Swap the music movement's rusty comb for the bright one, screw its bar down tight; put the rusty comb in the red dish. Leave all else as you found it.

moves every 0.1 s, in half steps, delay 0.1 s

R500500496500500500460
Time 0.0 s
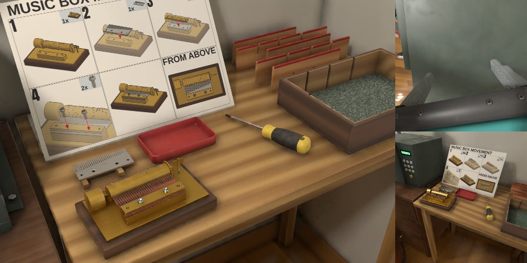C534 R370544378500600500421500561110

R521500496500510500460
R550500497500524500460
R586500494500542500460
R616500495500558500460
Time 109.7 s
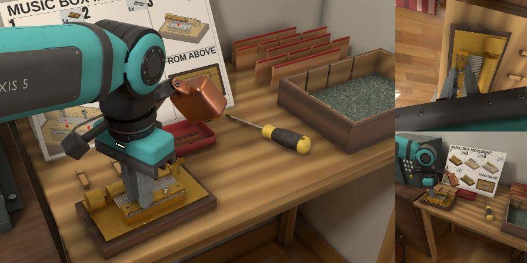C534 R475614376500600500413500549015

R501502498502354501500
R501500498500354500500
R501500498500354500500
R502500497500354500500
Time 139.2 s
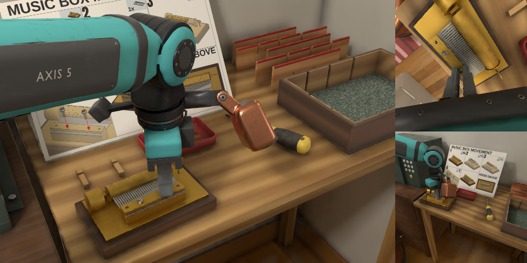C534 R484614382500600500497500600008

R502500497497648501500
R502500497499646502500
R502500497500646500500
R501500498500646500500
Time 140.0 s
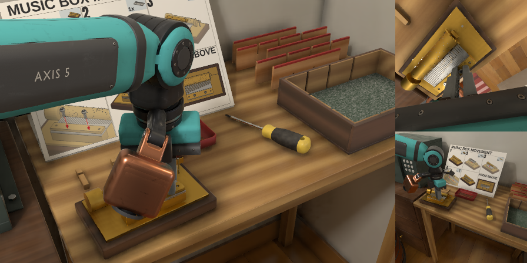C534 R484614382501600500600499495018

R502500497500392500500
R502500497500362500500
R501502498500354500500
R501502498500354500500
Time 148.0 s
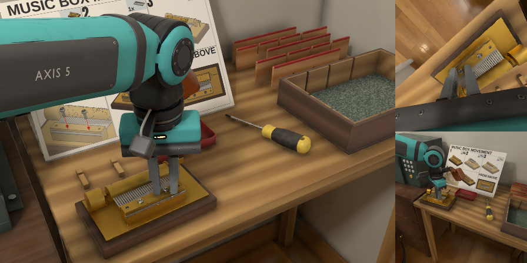C534 R484614382500600500401500483015

R501502498499354502500
R500502496500354500500
R500502496500354500500
R502500497502354501500
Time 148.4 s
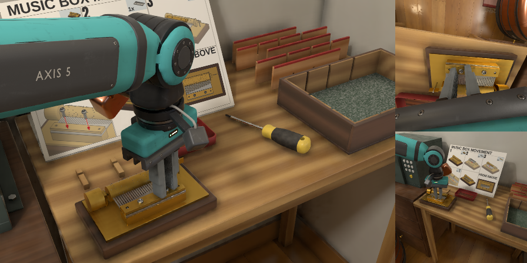C534 R484614382500600500446500416015

R501500498499354502500
R501500498499354502500
R501500498499354502500
R501500498500360500500
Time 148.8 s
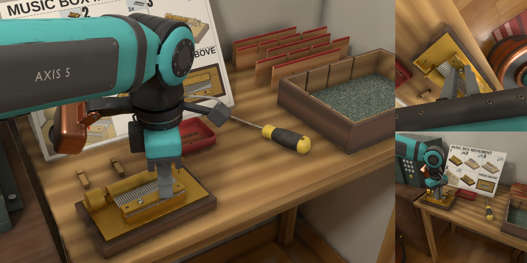C534 R484614381500600500526500403015

R501500498500400500500
R501502498500444500500
hold
hold
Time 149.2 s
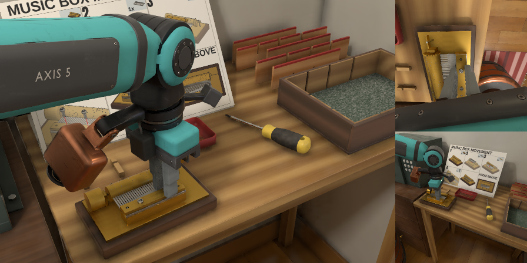C534 R484614382500600500571500430015

hold
hold
R499500497500548500485
R499500497500594500500
R502500497500632500500
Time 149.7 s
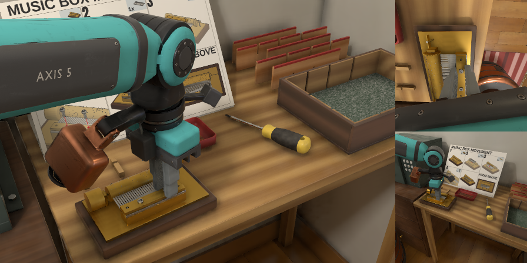C534 R484614382500600500570500428009

R502500497500642500500
R502500497500646500500
R501500498500646500500
R501500498500646500500
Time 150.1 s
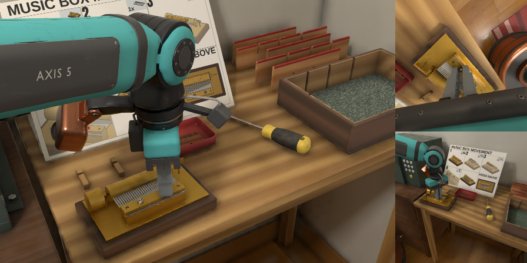C534 R484614382500600499500499400008

R501500498501646498500
R501500498501646498500
R501500498501648498500
R501500498501648498500
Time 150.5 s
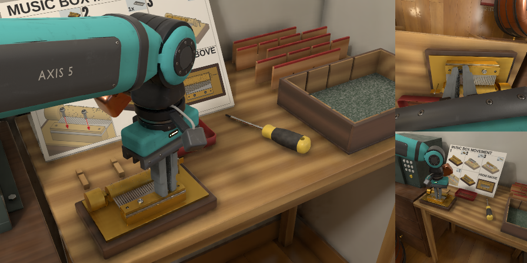C534 R484614382500600499426499433008

R501500498501646498500
R501500498501646498500
R501500498501646498500
R501500498501646498500
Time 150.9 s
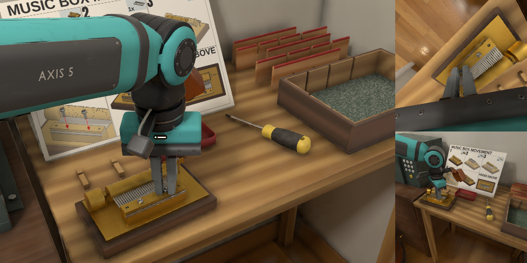C534 R484614382499600499400499510008

R501500498499646497500
R501500498499646497500
R501500498498646499500
R501500498500646500500
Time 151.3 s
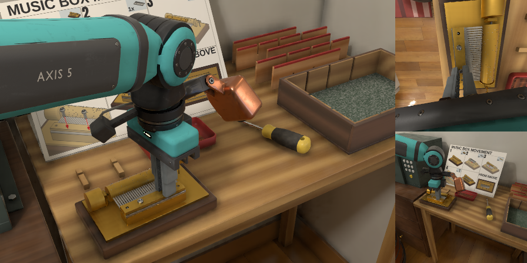C534 R484614382500600500441500580008

R501500498500648500500
R501500498500648500500
R501500498498646499500
R501500498498646499500
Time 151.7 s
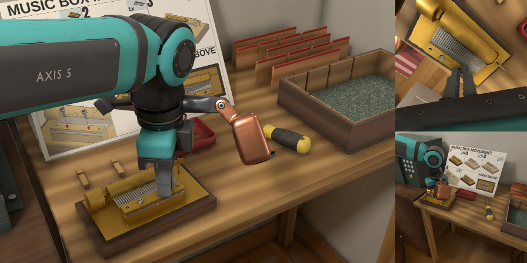C534 R484614382500600500520500598008

R501500498500646500500
R501500498500646500500
R501500498502646501500
R501500498499646502500
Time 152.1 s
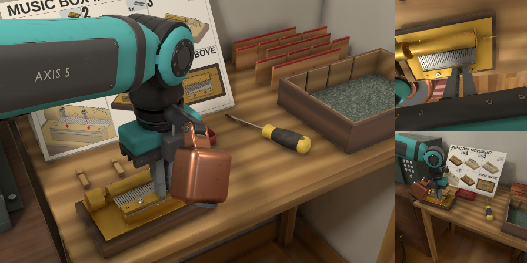C534 R484614382501600500586499551008

R501500498501632503514
R501500498501554503507
R500500496502464501500
R500500496500394500500
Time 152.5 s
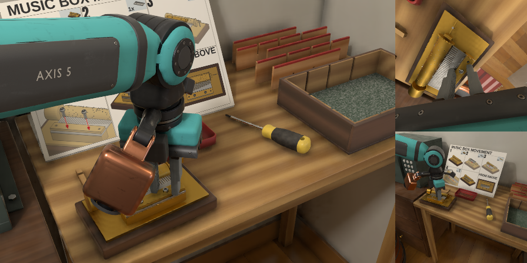C534 R484614382500600500598500482019

R500500496500364500500
R501500498500354500500
R501502498500352500500
R501500498500352500500
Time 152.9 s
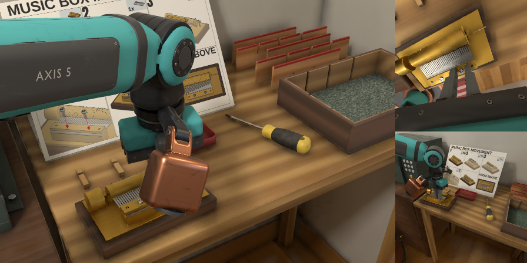C534 R484614382500600500589500546015

R499500497500354500500
R502500497500354500500
R502502497500354500500
R502502497502354501500
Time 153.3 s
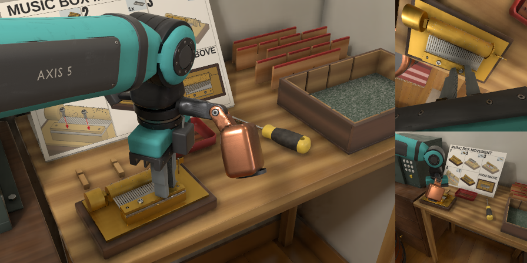C534 R484614382500600499525501597015

R499502497502354501500
R499500497502354501500
R499500497502354501500
R502500497502354501500
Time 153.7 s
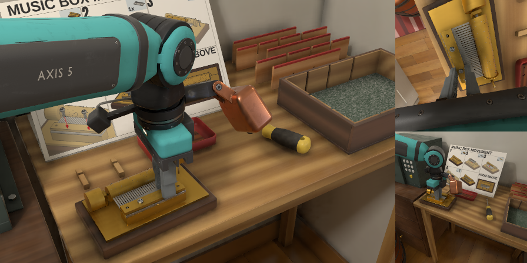C534 R484614382500600499446501584015

R502500497502354501500
R502500497502354501500
R501500498502352501500
R501502498502352501500
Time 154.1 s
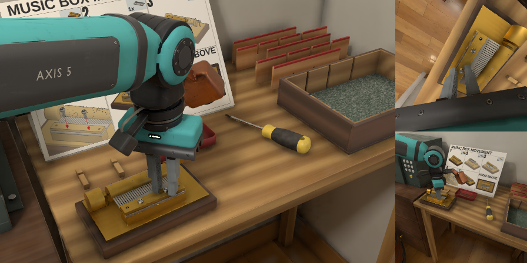C534 R484614381500600499401500516015

R501502498502354501500
R502502497500354500500
R502500497500354500500
R501500498499354502500
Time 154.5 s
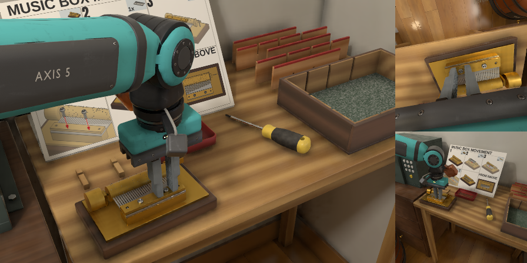C534 R484614382500600500422500437015

R501500498499354502500
R501500498499354502500
R502502497499354502500
R502500497500354500500
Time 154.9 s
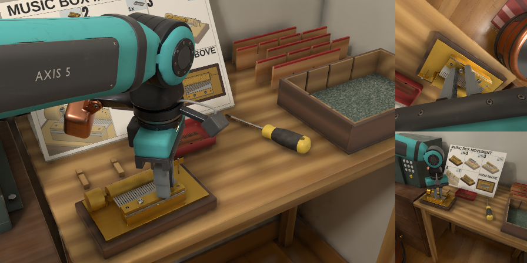C534 R484614382500600500494500400015

R501502498500362500500
R501500498500400500500
R499502497500444500500
hold
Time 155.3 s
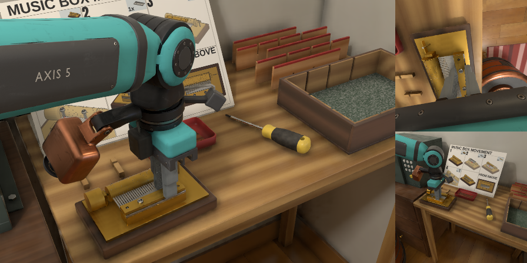C534 R484614381500600500565500424015

hold
R501500498
hold
R501500498500526500485
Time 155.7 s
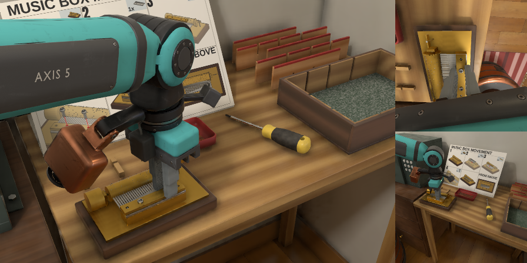C534 R484614382500600500572500431015

R501500498500570500500
R501500498500612500500
R501500498500636500500
R501500498500644500500
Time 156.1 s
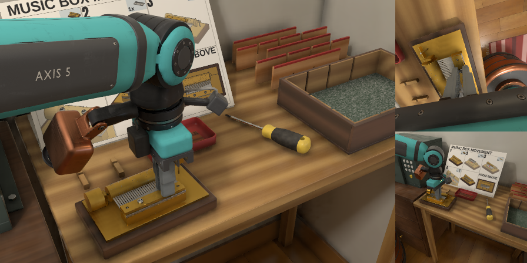C534 R484614382500600500539500408008

R501500498500646500500
R501500498502646501500
R501500498503646499500
R501500498503646499500
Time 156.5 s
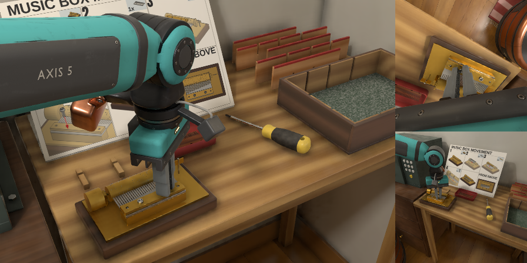C534 R484614382500600499459499409008

R501500498501646498500
R501500498501646498500
R501500498501646498500
R501500498501646498500
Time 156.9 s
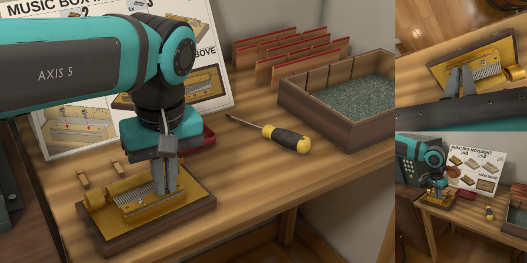C534 R484614382500600499405499469008

R501500498501646498500
R501500498501646498500
R501500498501646498500
R501500498500646500500
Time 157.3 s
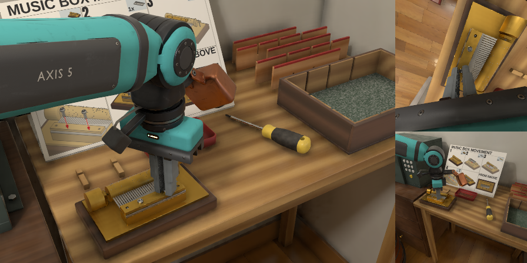C534 R484614382500600500413500550008

R501500498498646499500
R501500498498646499500
R501500498498646499500
R501500498500648500500
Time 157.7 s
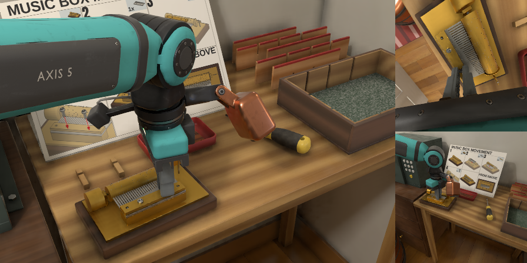C534 R484614382500600500478500598008

R501500498500648500500
R501500498500646500500
R501500498500646500500
R501500498500646500500
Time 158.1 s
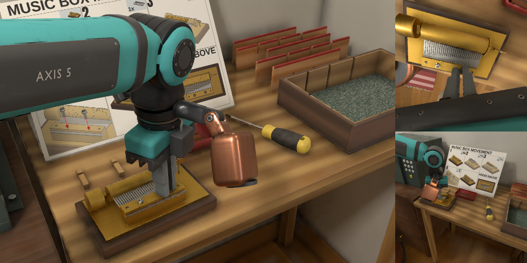C534 R484614382500600500558500582008

R501500498500646500500
R501500498499646502500
R501500498499646502500
R502500497499622502515
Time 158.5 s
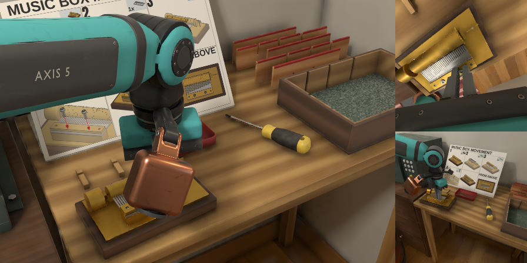C534 R484614382500600500599500512008

R502500497500578500507
hold
hold
hold
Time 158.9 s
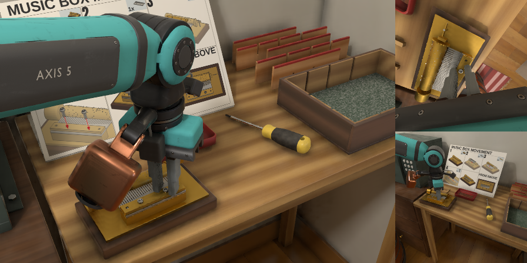C534 R484614382500600500595500468015

hold
R501486498502468501500
R501470498500434500500
R503452499500398500500
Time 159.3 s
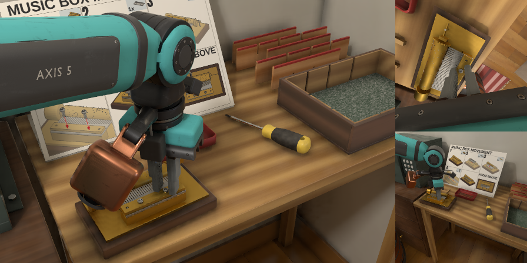C534 R484614382500600500596500471015

R504446500500378500500
R517452507505370503500
R530462515510370506500
R550480529517372510500
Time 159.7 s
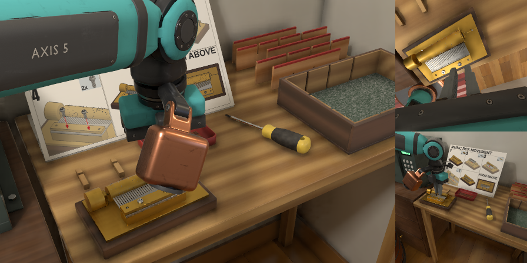C534 R485605382499600501591501541015

R564496537524374511537
R574508544529378510500
R580512546534380508500
R580512546539380504500
